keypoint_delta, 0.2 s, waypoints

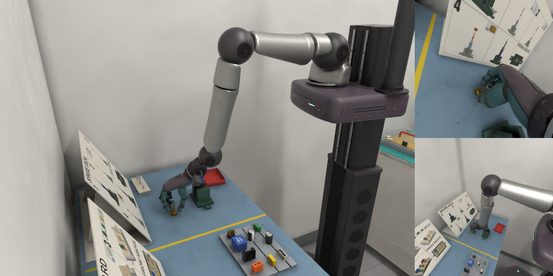R -134 628 893, -9 100 1, -99 -9 12, 23, tips 15 28 124, 21 66 125, 4 66 125, -12 66 121, -28 68 109. Base. Camera 660, -1 38 92, 100 3 0

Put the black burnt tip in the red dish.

R500472500505500500496499501t500499500i500500500m500500500r500500500l500500501 B500500500
